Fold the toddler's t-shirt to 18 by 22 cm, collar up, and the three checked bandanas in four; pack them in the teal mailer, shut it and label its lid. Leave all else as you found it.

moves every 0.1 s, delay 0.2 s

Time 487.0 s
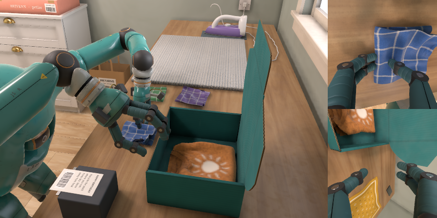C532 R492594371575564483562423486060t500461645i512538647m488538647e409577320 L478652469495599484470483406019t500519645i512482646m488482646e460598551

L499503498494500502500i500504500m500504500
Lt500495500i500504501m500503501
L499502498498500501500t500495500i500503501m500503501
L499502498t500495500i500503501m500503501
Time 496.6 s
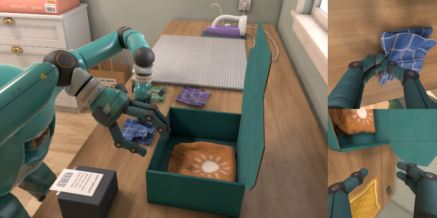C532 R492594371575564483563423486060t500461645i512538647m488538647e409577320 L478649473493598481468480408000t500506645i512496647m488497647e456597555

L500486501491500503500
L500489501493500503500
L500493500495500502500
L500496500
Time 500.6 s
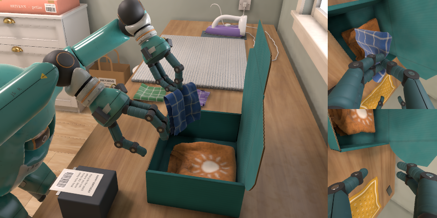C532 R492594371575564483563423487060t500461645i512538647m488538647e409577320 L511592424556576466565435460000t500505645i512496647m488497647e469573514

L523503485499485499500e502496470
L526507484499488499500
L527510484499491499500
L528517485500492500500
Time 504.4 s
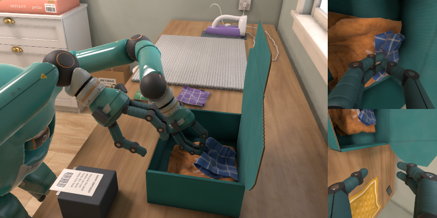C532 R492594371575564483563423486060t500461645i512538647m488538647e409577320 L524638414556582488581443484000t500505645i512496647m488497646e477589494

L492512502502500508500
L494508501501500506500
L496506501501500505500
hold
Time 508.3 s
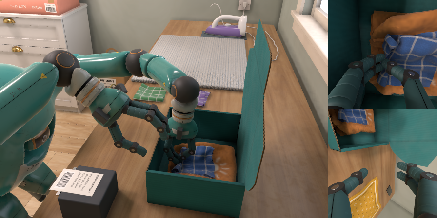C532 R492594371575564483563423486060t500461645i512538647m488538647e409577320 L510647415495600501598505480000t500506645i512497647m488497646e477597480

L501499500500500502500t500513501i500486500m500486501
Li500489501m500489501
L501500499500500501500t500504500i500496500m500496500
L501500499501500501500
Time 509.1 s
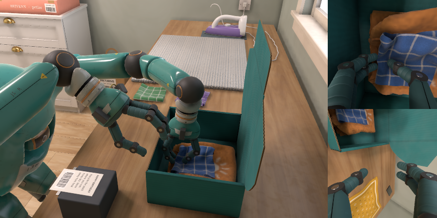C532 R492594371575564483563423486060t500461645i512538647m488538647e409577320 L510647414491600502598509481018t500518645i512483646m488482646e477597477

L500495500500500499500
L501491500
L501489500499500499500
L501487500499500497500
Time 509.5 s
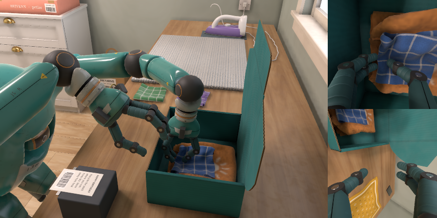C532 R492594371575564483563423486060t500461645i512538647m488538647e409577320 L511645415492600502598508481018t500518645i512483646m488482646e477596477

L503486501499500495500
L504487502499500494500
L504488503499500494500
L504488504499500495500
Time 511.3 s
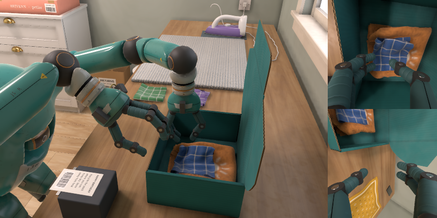C532 R492594371575564483563423486060t500461645i512538647m488538647e409577320 L515625419508600499599492487027t500523645i512478646m488478646e475584484

L504484528500486500500
L504489535500484500500e499490528
L504492541500483500500e498492535
L503493545500483500500
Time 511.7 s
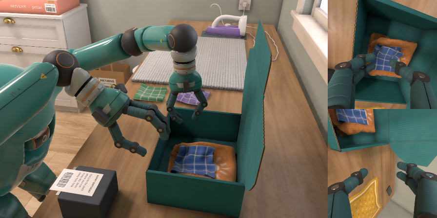C532 R492594371575564483563423486060t500461645i512538647m488538647e409577320 L516616430509600500599491507028t500523645i512478646m488478646e474579493

L503495547501484500500
L503497547501484501500
L504500544500483501500
L504503543500482501500
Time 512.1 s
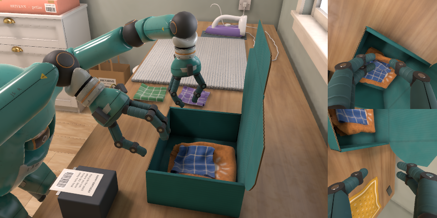C532 R492594371575564483563423487060t500461645i512538647m488538647e409577320 L518613449509600503594491532028t500523645i512478646m488478646e473578509

L504506543500482501500
L504508543500482500500
L504510543500482500500
L504512542500483501500
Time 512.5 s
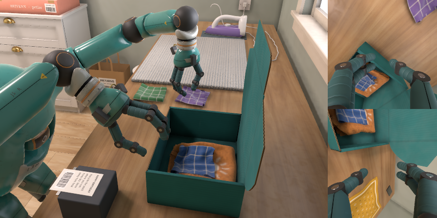C532 R492594371575564483563423486060t500461645i512538647m488538647e409577320 L520615469507600504582492556028t500523645i512478646m488478646e470580523

L504515540500483501500
L504516538500483501500
L503517536500483501500
L503518533500485500500
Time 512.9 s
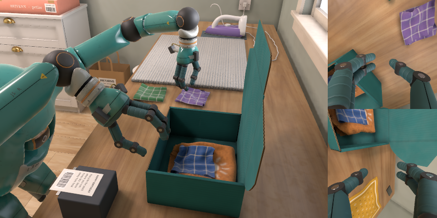C532 R492594371575564483563423486060t500461645i512538647m488538647e409577320 L521620486505600505565493576028t500523645i512478646m488478646e466584535

L503523529500488500500e490507519
L503528527500490500500e490507518
L503532525499492500500
L502532521499493501500
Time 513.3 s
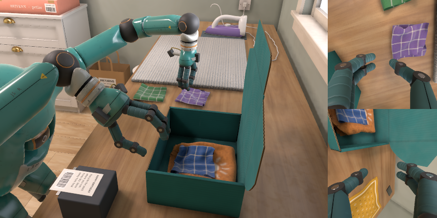C532 R492594371575564483563423486060t500461645i512538647m488538647e409577320 L523629500503600506548493588028t500523645i512478646m488478646e462587543

L502526515500494501500
L502518510500496500500
L500509505
hold
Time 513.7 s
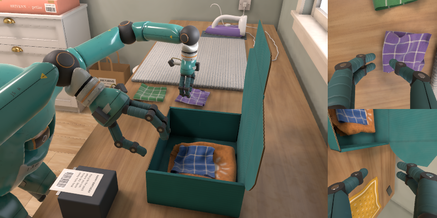C532 R492594371575564483563423486060t500461645i512538647m488538647e409577320 L524642509502600505539495592028t500523645i512478646m488478646e460591548

L500500500
hold
hold
L500502499
L501505499
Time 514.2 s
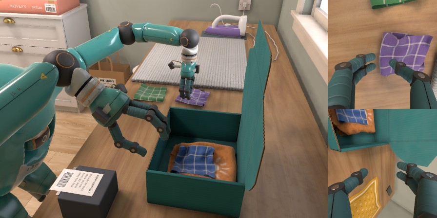C532 R492594371575564483563423486060t500461645i512538647m488538647e409577320 L524643510502600505538495592028t500523645i512478646m488478646e460592548

L501508499
L501511499
L501513499
L501513499
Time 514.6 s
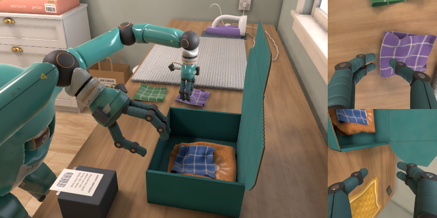C532 R492594371575564483563423486060t500461645i512538647m488538647e409577320 L524646509502600505538495592028t500523645i512478646m488478646e460593548

L501512500
L500512500
L500509500
L500506500
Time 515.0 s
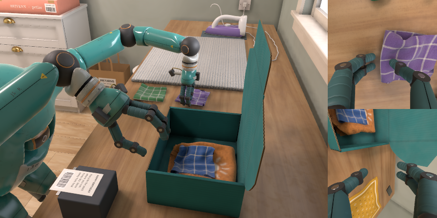C532 R492594371575564483563423486060t500461645i512538647m488538647e409577320 L524652509502600505538495592028t500523645i512478646m488478646e461594548

hold
Li500500501
L500504501m500499501
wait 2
L501504502500499501500t500497500i500502501m500502501
L501504502499499501500t500495500i500504500m500504500
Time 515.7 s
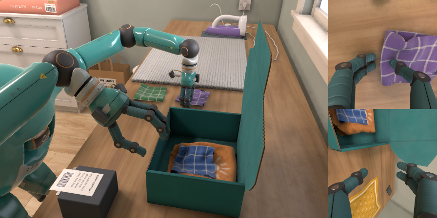C532 R492594371575564483562423486060t500461645i512538647m488538647e409577320 L524653509502600505538495592027t500523645i512479646m488479646e461595548

L501504503i500505500m500505500
L502504505t500495500i500505500m500505500
L501504504501500500500t500496500i500505500m500505500
L501503503t500496500i500505500m500505500
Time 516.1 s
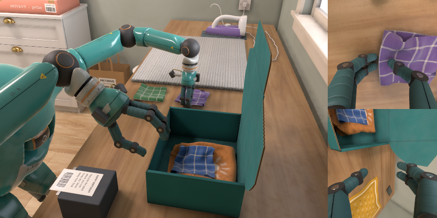C532 R492594371575564483562423486060t500461645i512538647m488538647e409577320 L525653510502600503538496593018t500518645i512482646m488483646e461595548

L501503504502500500500t500496500i500505500m500505500
L501504504i500505500m500505500
L501503503t500497501i500504500m500505500
L501503502501500500500t500497500i500504500m500504500
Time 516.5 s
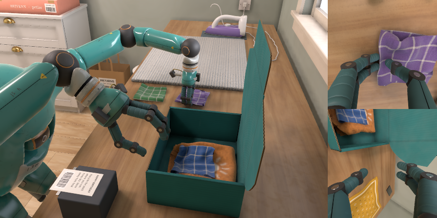C532 R492594371575564483562423486060t500461645i512538647m488538647e409577320 L525653511502600505538494592008t500513645i512488646m488488646e461595548

Lt500496500i500504500m500505500
Lt500496500i500505500m500505500
Li500505500m500505500
Lt500496501i500505500m500506500
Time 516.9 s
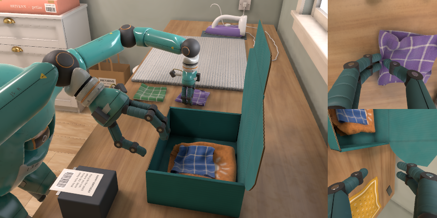C532 R492594370575564483562423486060t500461645i512538647m488538647e409577320 L525653511503600506538494592001t500510645i512491647m488492647e461595548

L500504502t500495500i500506499m500507499
Lt500500499i500507499m500507499
Lt500492496i500507497m500508496
Lt500480490i500515493m500517492
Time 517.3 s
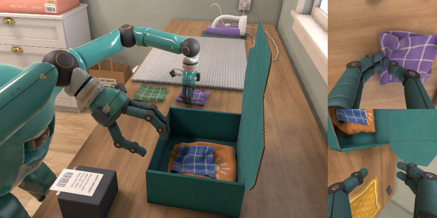C532 R492594370575564483562423486060t500461645i512538647m488538647e409577320 L525652511503600506538494592000t500509647i512494648m488493648e461595548

Lt500470482i500522487m500524486
Lt500469480i500524486m500525485
Li500523486
hold
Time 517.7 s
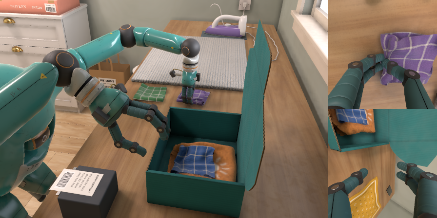C532 R492594371575564483562423486060t500461645i512538647m488538647e409577320 L525653511503600506538494592000t500506645i512497646m488496647e461595549

Lt500471481
hold
L500503501501500500500
L500501500502500499500
L500497500503500499500
L500492500505500498500
L500488499507500497500
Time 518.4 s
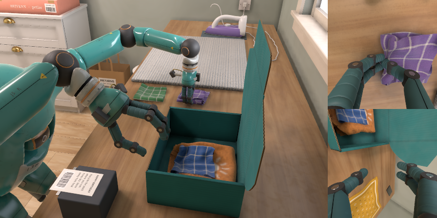C532 R492594371575564483563423486060t500461645i512538647m488538647e409577320 L525653511504600508538491592000t500506645i512497646m488496647e461594548

L499485499508500497500
L500484500508500497500
L500485501508500497500
L500486501507500497500e501491495
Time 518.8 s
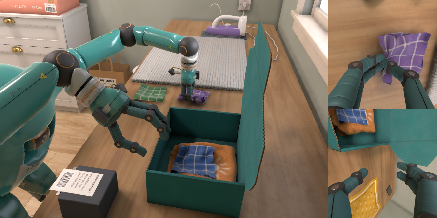C532 R492594371575564483563423486060t500461645i512538647m488538647e409577320 L525647511508598518537480591000t500505644i512497646m488496647e461592547

L500489501506500498500
L500492500504500499500
L500497500502500500500
hold
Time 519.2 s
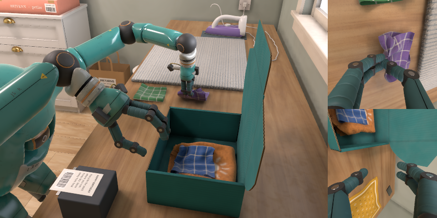C532 R492594371575564483563423486060t500461645i512538647m488538647e409577320 L525641512512595527536470588000t500505644i512497646m488496647e462590545

hold
hold
L500496502501500499500
L501491504503500499500
L502485506504500498500
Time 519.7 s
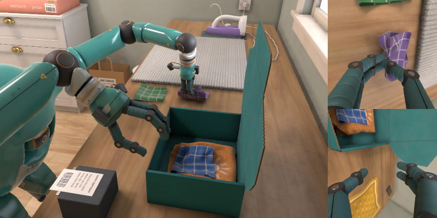C532 R492594371575564483563423486060t500461645i512538647m488538647e409577320 L525641512512595528536469588000t500505644i512497646m488496647e462589545

L502481507506500498500
L502478507507500497500
L502476504507500497500
L501475501507502497500
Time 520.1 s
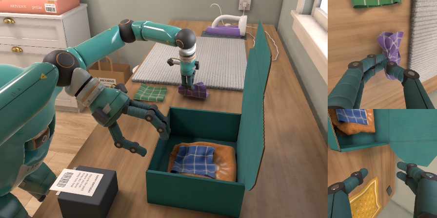C532 R492594371575564483563423486060t500461645i512538647m488538647e409577320 L526634515514592535535462586000t500505644i512497646m488496647e462587544

L500474498507505497500
L499473495507507497500
L498473493507508496500
L498475492507507496500
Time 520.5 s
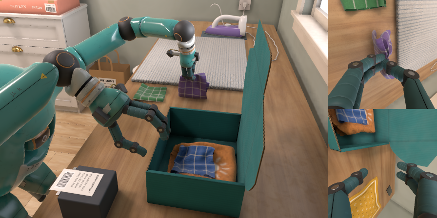C532 R492594371575564483563423486060t500461645i512538647m488538647e409577320 L527622515521588544537452579000t500504644i512497646m488496647e462584541

L498476491506507497500
L498479490505509497500e497490497
L498482489504512497500e495490500
L498484489504514497500
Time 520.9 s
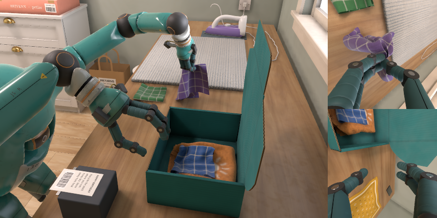C532 R492594371575564483563423486060t500461645i512538647m488538647e409577320 L526611512531582548543443570000t500504644i512497646m488496647e461580540

L498485487503514498500
L497486484502514498500
L497487482502515497500
L497489482502514497500
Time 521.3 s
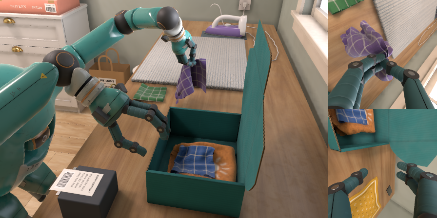C532 R492594371575564483563423486060t500461645i512538647m488538647e409577320 L526604506543578545553438557000t500504644i512498646m488496647e460577540

L497492484502512498500
L497494486502510499500
L498496490501507499500
L499499495
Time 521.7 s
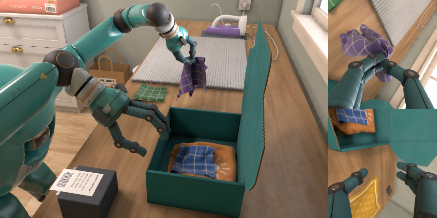C532 R492594371575564483563423486060t500461645i512538647m488538647e409577320 L524600499554575538561434544000t500504644i512498646m488496647e459576540

L500500499500501500500
hold
hold
hold
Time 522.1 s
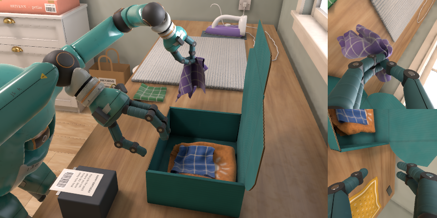C532 R492594371575564483563423486060t500461645i512538647m488538647e409577320 L524599496556574536563433540000t500504644i512498646m488496647e459576540

hold
hold
hold
hold
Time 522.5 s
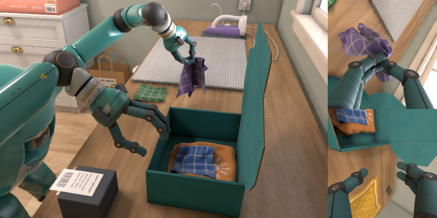C532 R492594371575564483563423486060t500461645i512538647m488538647e409577320 L524599497556574536563433540000t500504644i512498646m488496647e459576540

hold
hold
hold
hold
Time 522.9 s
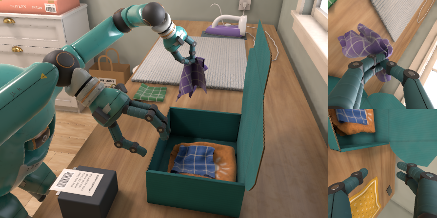C532 R492594371575564483563423486060t500461645i512538647m488538647e409577320 L524599497556574536563433540000t500504644i512498646m488496647e459576540

hold
hold
hold
hold
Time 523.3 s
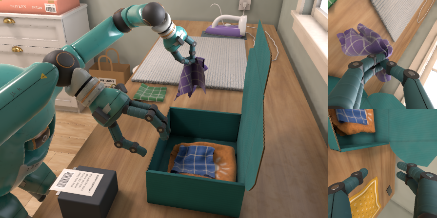C532 R492594371575564483563423486060t500461645i512538647m488538647e409577320 L524599497556574536563433540000t500504644i512498646m488496647e459576540

hold
hold
hold
hold
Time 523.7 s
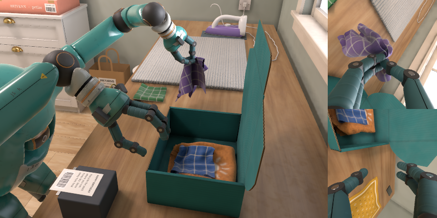C532 R492594371575564483563423486060t500461645i512538647m488538647e409577320 L524599497556574536563433540000t500504644i512498646m488496647e459576540

hold
hold
hold
hold
